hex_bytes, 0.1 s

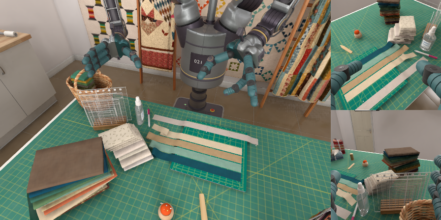R -248 449 776, 9 7 -99, -100 1 -9, 202, tips 0 -119 232, 37 116 235, 0 116 235, -37 116 235. L 210 445 631, -68 53 -51, -56 8 83, 122, tips 0 84 232, 37 -164 207, 0 -67 235, -37 -164 207. Camera 718, 0 69 72, 100 0 0

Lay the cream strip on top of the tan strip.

8008017FF80080080000080080080080080080080080080080080080080C8478847F47738087DB8007DF80080080080080082E800800800800
